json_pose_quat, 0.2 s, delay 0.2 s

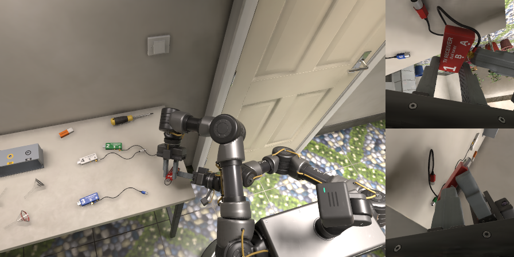R 442 305 66, 59 72 -37, -17 56 81, 0. L 448 349 69, -70 23 -68, -58 -73 35, 30. Camera -25 539 1192, 49 -26 -83, -31 -95 11
{"right": {"position": [0.442, 0.305, 0.066], "rotation": [0.316, 0.074, 0.824, 0.464], "gripper": 0.000}, "left": {"position": [0.448, 0.349, 0.069], "rotation": [0.034, 0.841, -0.364, -0.398], "gripper": 0.030}}

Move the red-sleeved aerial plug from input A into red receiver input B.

{"right": {"position": [0.437, 0.300, 0.068], "rotation": [0.316, 0.074, 0.826, 0.462]}, "left": {"position": [0.445, 0.343, 0.071], "rotation": [0.048, 0.835, -0.373, -0.401], "gripper": 0.000}}
